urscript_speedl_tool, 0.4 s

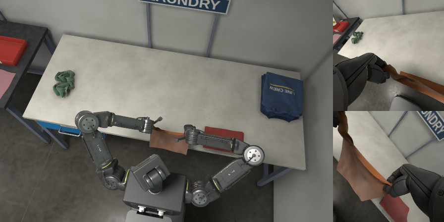R 142 1362 536, 0 100 -8, -2 8 100, 0, tips 14 35 103, 15 48 105, 3 47 104, -10 43 102, -23 45 92. L -58 1362 581, 37 93 -6, 58 -28 -76, 0, tips 11 -49 98, 18 -46 105, 3 -44 104, -11 -41 102, -24 -42 92. Base. Camera 2467, 2 89 45, 100 -2 0

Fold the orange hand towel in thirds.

speedl(in_tool([-0.020, 0.093, 0.125, -0.11, -0.01, 0.00]), a=5) # right
rq_move(255) # right
set_thumb([0.000, 0.000, 0.000]) # right
set_index([0.000, 0.000, 0.000]) # right
set_middle([0.000, 0.000, 0.000]) # right
set_ring([0.000, 0.000, 0.000]) # right
set_little([0.000, 0.000, 0.000]) # right
speedl(in_tool([0.033, -0.092, 0.123, 0.03, -0.01, 0.01]), a=5) # left
rq_move(255) # left
set_thumb([0.000, 0.000, 0.000]) # left
set_index([0.000, 0.000, 0.000]) # left
set_middle([0.000, 0.000, 0.000]) # left
set_ring([0.000, 0.000, 0.000]) # left
set_little([0.000, 0.000, 0.000]) # left
set_base([0.000, 0.000, 0.000])
